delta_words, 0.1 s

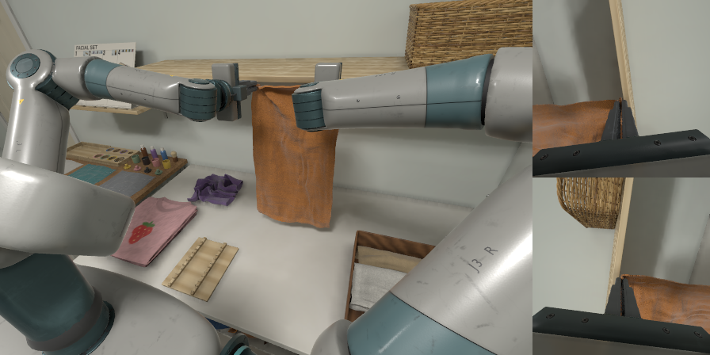R 168 171 667, 36 12 92, -5 99 -11, 3. L -54 171 753, 36 13 92, 5 -99 12, 5. Base. Camera 1533, -4 54 84, 100 7 0

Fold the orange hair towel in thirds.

R right 16 down 22 away 7 tipnear 2 tipleft 1 close 2 L right 8 down 21 away 10 tipnear 2 tipleft 1 close 2 B500500500
